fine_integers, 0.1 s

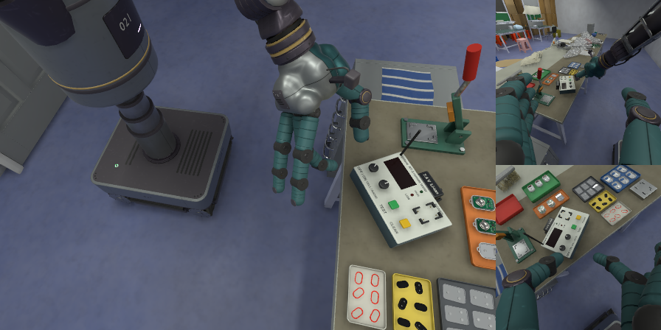R 812 -307 176, 55 -30 -78, -59 -80 -11, 69, tips 0 -50 232, 37 164 207, 0 48 234, -37 164 207. L 714 84 418, 32 -90 -29, -94 -34 3, 202, tips 0 120 232, 37 -117 234, 0 -117 234, -37 -117 234. Camera 714 -661 716, -17 45 -88, 98 21 -8
81182,-30715,17602,27038,-9546,9980,6925,0,-4989,23155,3685,16364,20663,0,4766,23433,-3685,16365,20663,71442,8420,41801,17184,-11734,12422,20170,0,11957,23179,3685,-11691,23447,0,-11691,23447,-3685,-11691,23447

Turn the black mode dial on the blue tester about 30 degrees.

done
